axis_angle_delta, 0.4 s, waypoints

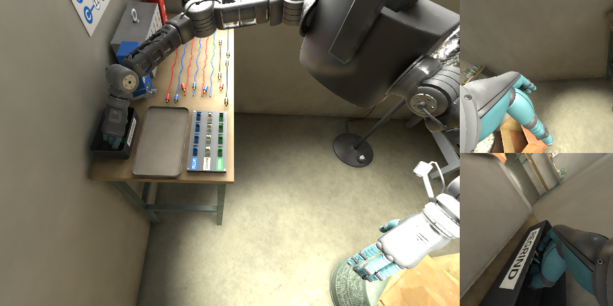R 747 -331 16, 30 -23 -93, 61 79 1, 22, tips 17 21 106, 17 73 107, 7 44 74, -10 40 66. L 424 394 187, 0 0 -100, -100 0 0, 96, tips 15 12 123, 21 -106 124, 4 -106 125, -13 -107 122. Camera 731 234 700, -35 -36 -87, -78 62 5

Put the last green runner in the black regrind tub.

right position: -0.8 0.3 6.3; gripper: 2.2; thumb: 0.0 0.0 0.0; index: 0.0 0.0 0.0; middle: 0.0 0.0 0.0; ring: 0.0 0.0 0.0
left position: 0.0 0.0 0.0; rotation: -0.01 -0.01 1.00 0.7
